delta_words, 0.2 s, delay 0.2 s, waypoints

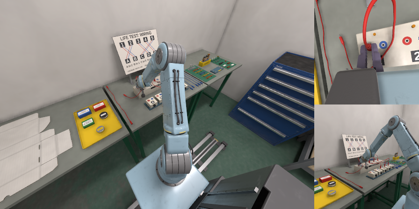R -164 551 705, -42 69 59, 81 -1 59, 11. Base. Camera 1498, 0 74 67, 100 0 0

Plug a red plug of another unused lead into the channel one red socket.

R down 6 tipnear 1 close 11 B500500500
